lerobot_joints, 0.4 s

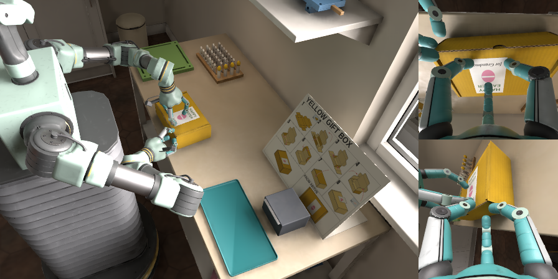R joints 63 27 -124 129 -7 -88 -54, 408 22 64, 73 59 -34, -27 -21 -94, 26, tips 0 -35 147, 13 2 144, -14 3 144. L joints 62 29 -67 115 109 -132 65, 463 114 92, 15 0 -99, -51 86 -8, 59, tips 0 41 147, 34 -18 147, -29 -16 147. Torso joints 323. Base. Camera 200 -842 1036, 27 61 -74, 92 -38 2
{"right_j1.pos": 63.3, "right_j2.pos": 27.1, "right_j3.pos": -123.8, "right_j4.pos": 129.3, "right_j5.pos": -7.1, "right_j6.pos": -87.6, "right_j7.pos": -53.7, "right_grip.pos": 18, "right_thumb_x.pos": 0.0, "right_thumb_y.pos": -34.8, "right_thumb_z.pos": 147.0, "right_index_x.pos": 13.5, "right_index_y.pos": 1.7, "right_index_z.pos": 144.1, "right_middle_x.pos": -14.1, "right_middle_y.pos": 3.3, "right_middle_z.pos": 144.1, "left_j1.pos": 61.5, "left_j2.pos": 29.0, "left_j3.pos": -67.5, "left_j4.pos": 114.7, "left_j5.pos": 109.3, "left_j6.pos": -132.4, "left_j7.pos": 65.1, "left_grip.pos": 41, "left_thumb_x.pos": 0.0, "left_thumb_y.pos": 40.7, "left_thumb_z.pos": 147.4, "left_index_x.pos": 33.8, "left_index_y.pos": -18.2, "left_index_z.pos": 147.4, "left_middle_x.pos": -28.9, "left_middle_y.pos": -16.4, "left_middle_z.pos": 146.7, "t1.pos": 322.7, "forward.pos": 0.0, "left.pos": 0.0, "turn_left.pos": 0.0}

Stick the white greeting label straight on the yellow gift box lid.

{"right_j1.pos": 64.0, "right_j2.pos": 38.9, "right_j3.pos": -127.3, "right_j4.pos": 133.8, "right_j5.pos": -21.2, "right_j6.pos": -77.6, "right_j7.pos": -55.7, "right_grip.pos": 35, "right_thumb_x.pos": 0.0, "right_thumb_y.pos": -32.0, "right_thumb_z.pos": 146.8, "right_index_x.pos": 29.1, "right_index_y.pos": 16.0, "right_index_z.pos": 146.4, "right_middle_x.pos": -29.3, "right_middle_y.pos": 16.4, "right_middle_z.pos": 146.4, "left_j1.pos": 72.0, "left_j2.pos": 28.4, "left_j3.pos": -68.2, "left_j4.pos": 109.8, "left_j5.pos": 122.8, "left_j6.pos": -134.1, "left_j7.pos": 66.0, "left_grip.pos": 49, "left_thumb_x.pos": 0.0, "left_thumb_y.pos": 42.6, "left_thumb_z.pos": 146.7, "left_index_x.pos": 37.3, "left_index_y.pos": -21.7, "left_index_z.pos": 146.8, "left_middle_x.pos": -35.5, "left_middle_y.pos": -20.3, "left_middle_z.pos": 146.5, "t1.pos": 323.7, "forward.pos": 0.1, "left.pos": 0.0, "turn_left.pos": 0.0}
